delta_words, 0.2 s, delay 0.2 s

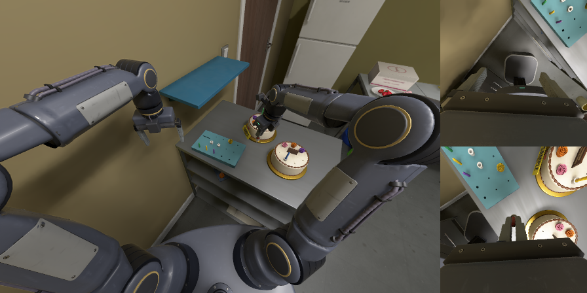R 181 480 478, -12 98 18, 83 0 56, 7. L -197 385 352, 0 100 0, 99 0 13, 110. Base. Camera 694, 0 77 64, 100 0 0

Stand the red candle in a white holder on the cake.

R right 91 up 20 near 37 tipaway 0 close 7 L right 0 tipaway 0 B500500500
